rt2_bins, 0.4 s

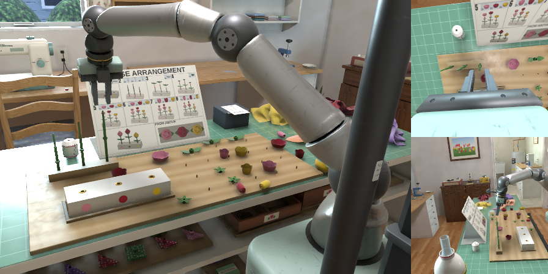R 609 398 237, 25 0 -97, 0 -100 0, 23. Camera -359 564 526, 82 -43 -39, -45 -89 3

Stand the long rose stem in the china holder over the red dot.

0 129 129 125 128 128 128 201
